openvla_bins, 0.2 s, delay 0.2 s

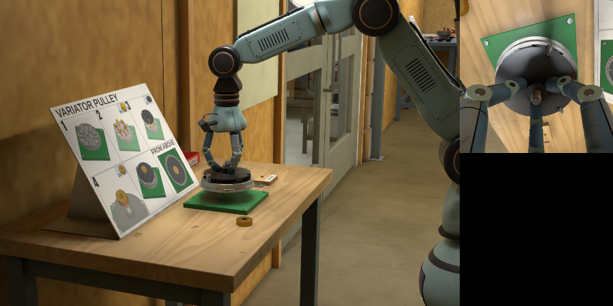R -7 32 1572, 1 97 24, -42 -21 88, 29, tips 0 -23 146, 19 10 146, -20 11 146. Base. Camera 486, 0 -97 -23

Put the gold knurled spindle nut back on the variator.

128 128 128 128 128 128 77 128 128 128 128 129 128 128 128 128 128 128 128
